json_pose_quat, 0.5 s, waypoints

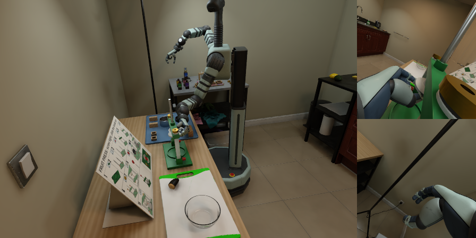R 466 -233 1154, 5 10 -99, 98 16 7, 40, tips 12 13 104, 20 66 105, 6 66 105, -8 34 55. L 275 708 972, 53 80 -29, 84 -55 0, 4, tips 9 -28 102, 13 -53 104, 6 -37 53, -8 -35 47. Base. Camera 79 1620 1529, 17 -88 -45, -99 -16 -7
{"right": {"position": [0.466, -0.233, 1.154], "rotation": [0.010, -0.645, -0.762, -0.055], "gripper": 0.040, "thumb": [0.012, 0.013, 0.104], "index": [0.020, 0.066, 0.105], "middle": [0.006, 0.066, 0.105], "ring": [-0.008, 0.034, 0.055]}, "left": {"position": [0.275, 0.708, 0.972], "rotation": [0.283, -0.705, -0.382, -0.526], "gripper": 0.004, "thumb": [0.009, -0.028, 0.102], "index": [0.013, -0.053, 0.104], "middle": [0.006, -0.037, 0.053], "ring": [-0.008, -0.035, 0.047]}, "base": [0.000, 0.000, 0.000]}

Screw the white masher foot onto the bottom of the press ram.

{"right": {"position": [0.466, -0.234, 1.153], "rotation": [0.011, -0.645, -0.762, -0.055], "ring": [-0.008, 0.034, 0.056]}, "left": {"position": [0.275, 0.706, 0.973], "rotation": [0.284, -0.704, -0.384, -0.526], "gripper": 0.000, "thumb": [0.014, -0.039, 0.100], "index": [0.015, -0.038, 0.100], "ring": [-0.008, -0.037, 0.047]}}
